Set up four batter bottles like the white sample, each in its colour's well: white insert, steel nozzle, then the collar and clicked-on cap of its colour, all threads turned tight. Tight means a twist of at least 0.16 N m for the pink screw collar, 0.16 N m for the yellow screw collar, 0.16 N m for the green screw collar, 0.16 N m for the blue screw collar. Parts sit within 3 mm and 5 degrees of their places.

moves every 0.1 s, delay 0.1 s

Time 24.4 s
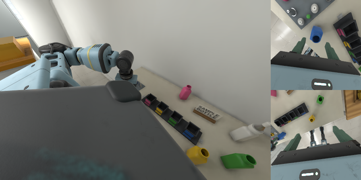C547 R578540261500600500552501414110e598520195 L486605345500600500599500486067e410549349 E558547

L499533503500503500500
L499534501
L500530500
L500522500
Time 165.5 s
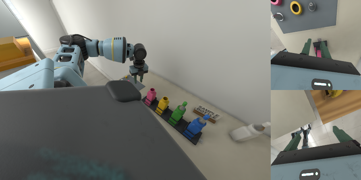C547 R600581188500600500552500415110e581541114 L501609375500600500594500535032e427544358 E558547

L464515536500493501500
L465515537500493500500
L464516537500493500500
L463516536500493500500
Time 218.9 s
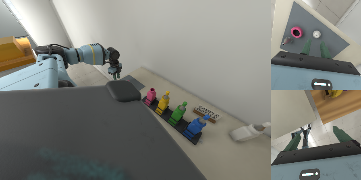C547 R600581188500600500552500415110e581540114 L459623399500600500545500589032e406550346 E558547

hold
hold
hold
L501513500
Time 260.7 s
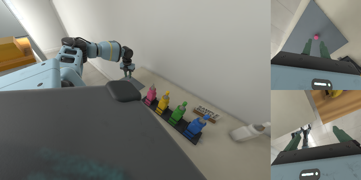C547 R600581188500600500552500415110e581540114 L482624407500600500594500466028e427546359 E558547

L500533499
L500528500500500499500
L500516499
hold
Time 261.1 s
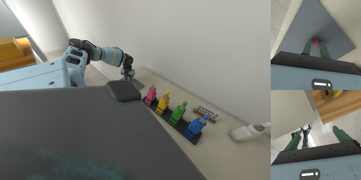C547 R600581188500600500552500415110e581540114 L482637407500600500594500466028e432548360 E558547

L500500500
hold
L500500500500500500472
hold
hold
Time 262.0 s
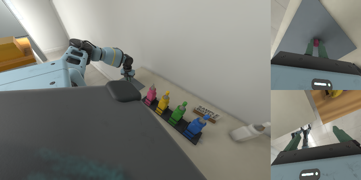C547 R600581188500600500552500415110e581540114 L483637406500600500594500466017e432548360 E558547

L519466477
L526468469
L529469465
L529470465
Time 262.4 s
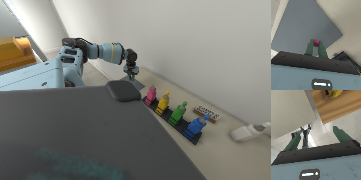C547 R600581188500600500552500415110e581540114 L492622396501600501594500466017e428546359 E558547

L528470465
L528470465e510490504
L529469465
L529469465
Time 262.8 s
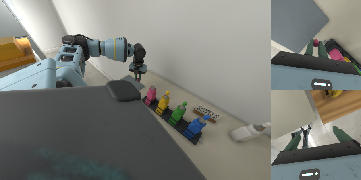C547 R600581188500600500552500415110e582541115 L504609380501600500594500466017e430544359 E558547

L528470465
L528469465500500500500
L528470466e525485505
L527471466e527483503
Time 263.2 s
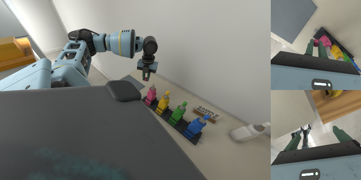C547 R600581188500600500552500415110e581540114 L517595364500600501594500466017e438539361 E558546

L523475471e524485502
L518480478
L510491488
hold
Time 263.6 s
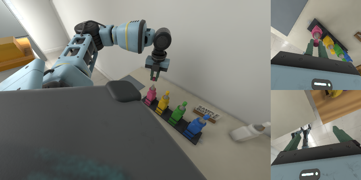C547 R600581188500600500552500415110e581540115 L526585353500600500594500466017e450532362 E558547

L500500500
hold
L500502500
L500514500
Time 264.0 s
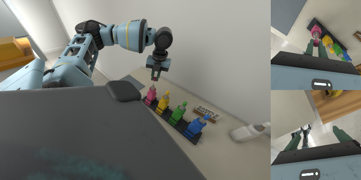C547 R600581188500600500552500415110e581540114 L526585353500600500594500466017e450532362 E558547

L499525500
L499525500
L500518500
L500509500
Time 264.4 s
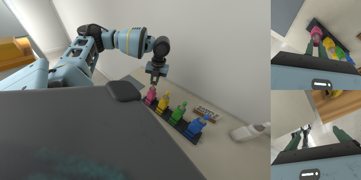C547 R600581188500600500552500415110e581540114 L526595353500600500594500466017e450535363 E558547

hold
hold
L500505500
L500509500
L499512500
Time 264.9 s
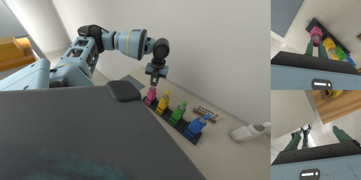C547 R600581188500600500552500415110e581540115 L526595353500600500594500466017e450536363 E558547

L499515500
hold
hold
L499507500
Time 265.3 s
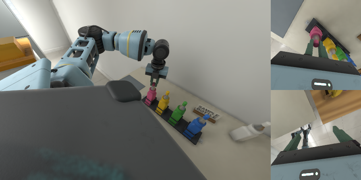C547 R600581188500600500552500415110e582540115 L526596353501600501594499466017e450536363 E558547

L499501500
L499497500
L499494500
L500494500
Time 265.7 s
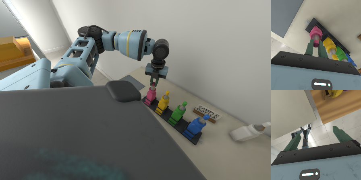C547 R600581188500600500552500415110e581540114 L526596352500600500594500466017e449536363 E558547

L500497500
hold
hold
L500503500
L500506500500500500511
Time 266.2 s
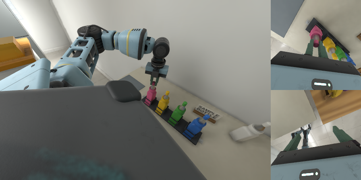C547 R600581188500600500552500415110e581540114 L526594353500600500594500466017e450536363 E558547

hold
L499502500
hold
L498499499500500500540
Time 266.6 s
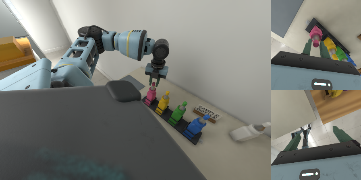C547 R600581188500600500552500415110e581540114 L526596353501600500594500466028e449536363 E558547

L488491497500500500540e487496499
L475481495500500500528e476496496
L466474493
L462471492
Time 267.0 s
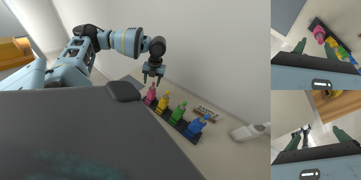C547 R600581188500600500552500415110e581540114 L520592351500600500594500466070e443535362 E558547

L461473492
L463472493
L468476494
L475482495
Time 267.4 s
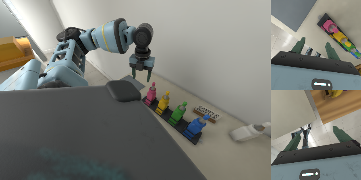C547 R600581188500600500552500415110e581540114 L504580348501600500594499466070e428538359 E558547

L487490497
hold
L500500500
hold
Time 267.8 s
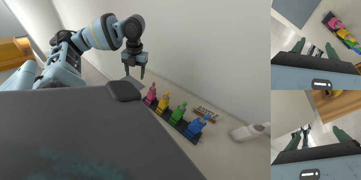C547 R600581188500600500552500415110e581540114 L497575347501600500594499466070e423540357 E558547

hold
hold
hold
hold
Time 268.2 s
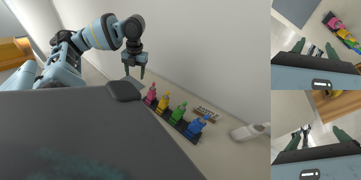C547 R600581188500600500552500415110e581540114 L497575347501600500594500466070e423540357 E558547

hold
hold
hold
hold
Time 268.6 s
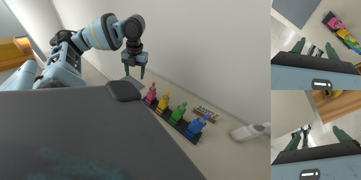C547 R600581188500600500552500415110e581540114 L497575347501600500594500466070e423540357 E558547

done
